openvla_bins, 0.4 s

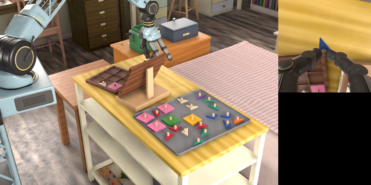R 59 -202 2030, 4 86 51, 66 36 -66, 5, tips 0 -18 177, 30 126 156, 0 11 178, -30 126 156. Base. Camera 983, -4 -86 -51

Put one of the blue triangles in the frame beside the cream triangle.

56 135 129 131 180 159 0 128 128 128 128 128 128 128 128 128 128 128 128 128 128 128
